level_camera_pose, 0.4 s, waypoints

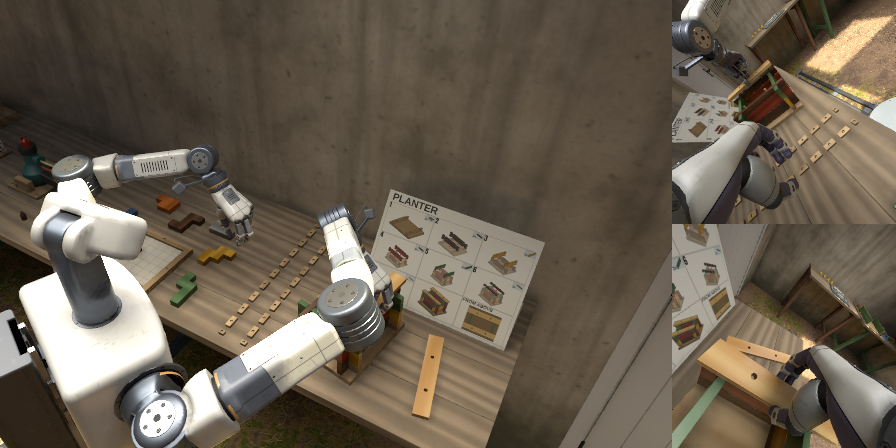R 111 975 878, 0 100 0, 77 0 -63, 34, tips 14 21 124, 23 71 125, 6 71 125, -10 42 56, -22 42 51. L -245 971 1095, 0 100 0, -79 0 62, 29, tips 15 -25 124, 24 -68 126, 6 -69 125, -10 -40 66, -21 -39 59. Base. Camera 1994, 2 64 77, 100 -2 0
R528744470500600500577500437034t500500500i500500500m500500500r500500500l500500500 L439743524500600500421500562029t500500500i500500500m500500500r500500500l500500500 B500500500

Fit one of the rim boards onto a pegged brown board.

R528744469500600500578500437019t502526493i498486496m500488496r500499501 L439743524500600500422500562029t499500500m500499500l501500500 B499500500
